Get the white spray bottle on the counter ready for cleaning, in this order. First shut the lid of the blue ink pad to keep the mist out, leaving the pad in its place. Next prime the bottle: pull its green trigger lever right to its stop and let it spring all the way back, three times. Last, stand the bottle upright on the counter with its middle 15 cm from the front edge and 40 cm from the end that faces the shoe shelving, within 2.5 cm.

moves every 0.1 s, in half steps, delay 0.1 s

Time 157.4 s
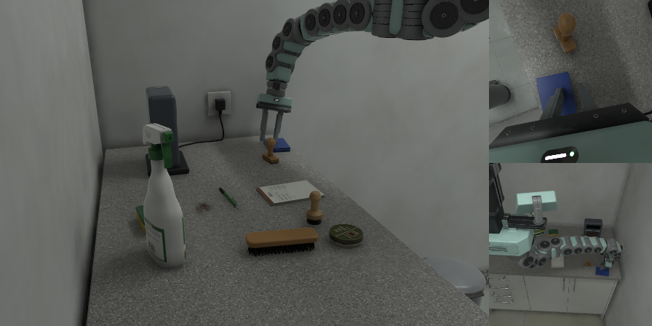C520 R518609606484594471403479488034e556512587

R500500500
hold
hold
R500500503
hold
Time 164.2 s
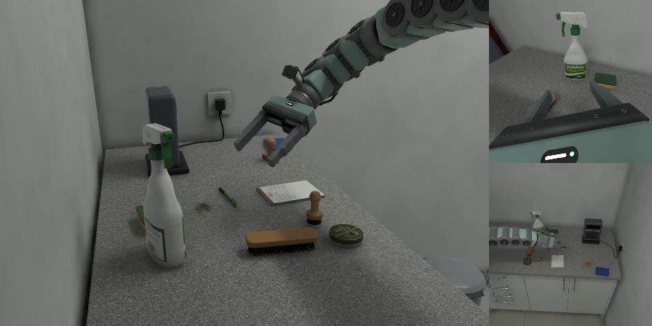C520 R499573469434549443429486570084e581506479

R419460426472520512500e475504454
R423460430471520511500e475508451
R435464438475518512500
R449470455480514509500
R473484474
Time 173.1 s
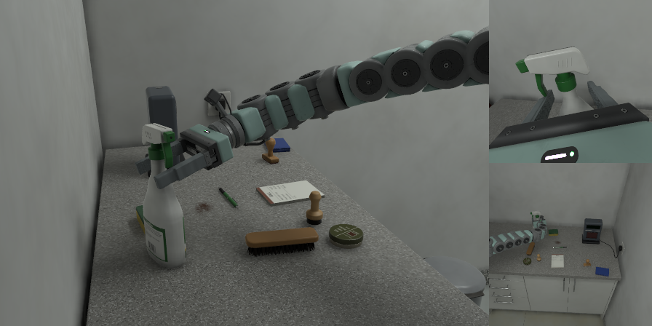C520 R452571437420526445443500582076e559532458

R500500500500500500460
R500500500500500500460
hold
R499500499500500500460
R499500499500500500460
R500500500500500500460
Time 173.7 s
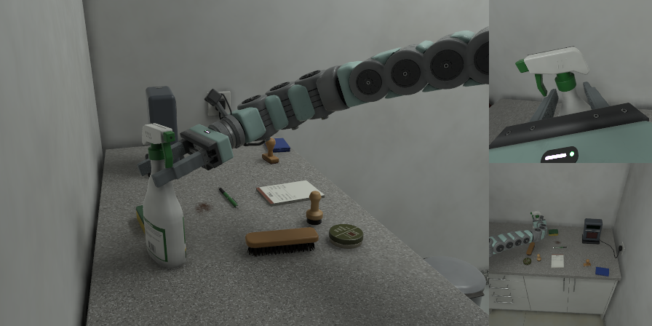C520 R452571437420526445444500583053e559532458

R501500501500500500468
hold
hold
hold
R500498500
R500492500
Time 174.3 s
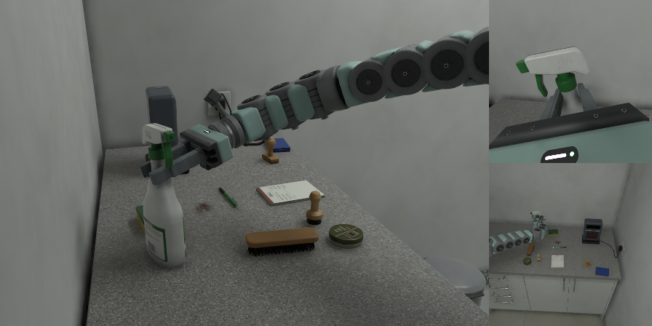C520 R452571437420526445443500582035e559532458

R500478500e491476492
R500464503e494456486
R494442503e488438489
R492428503e490422493
R494428500
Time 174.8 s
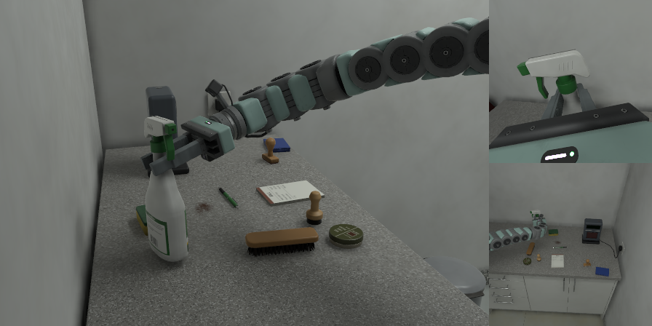C520 R453565437421526445443500582031e558524456

R496438499
R497458500
R499478501
R497488500
hold
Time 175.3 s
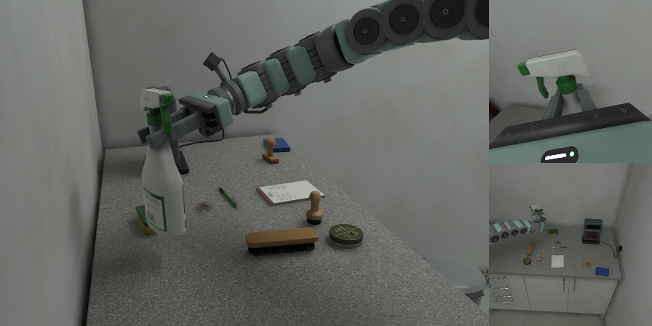C520 R453554437420526445443500582031e557510456

hold
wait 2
R497494503
R496494504
hold
hold
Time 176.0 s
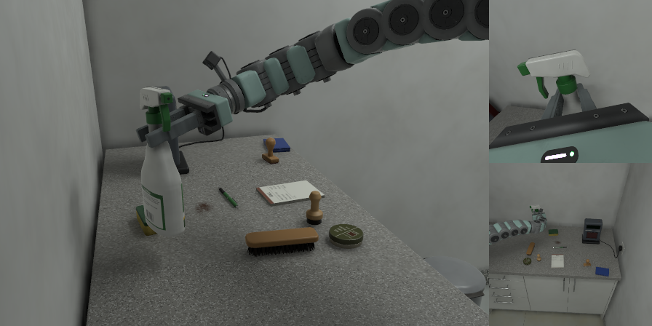C520 R452554437420526445443500582031e556511456

hold
B499498499
B494491497
B487481495
R501498499 B481472492
B475464489
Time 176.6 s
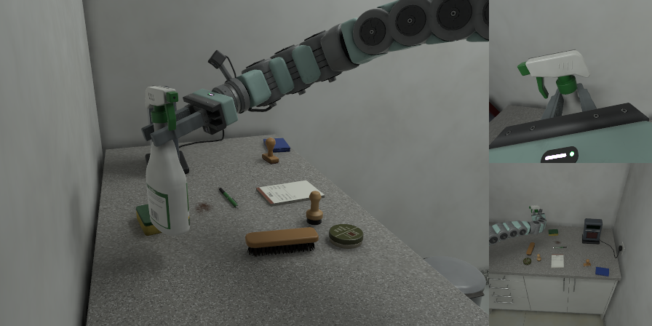C520 R456553436420526446444500583031e561511455

B471458487
B467452486
B464449485
B463447484
B463447483
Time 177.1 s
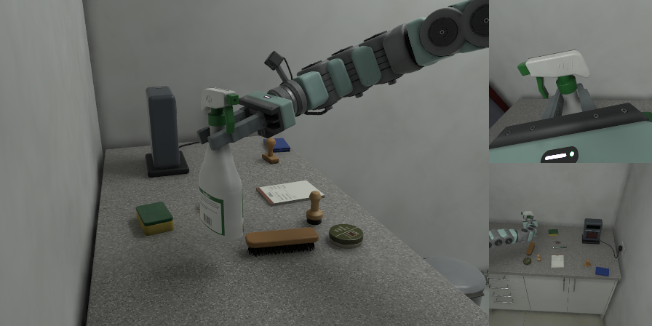C520 R483553430417526450448500586031e588511443

B463448484
B465450485
B469455486
B473461488
B478468490
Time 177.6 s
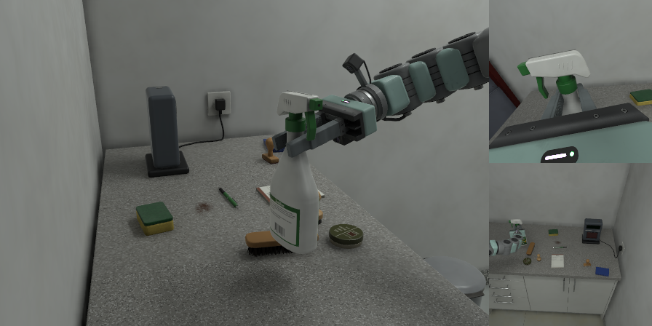C520 R514554421415526455454500589031e620511428

B484476493
B490486496
B496494498
hold
hold
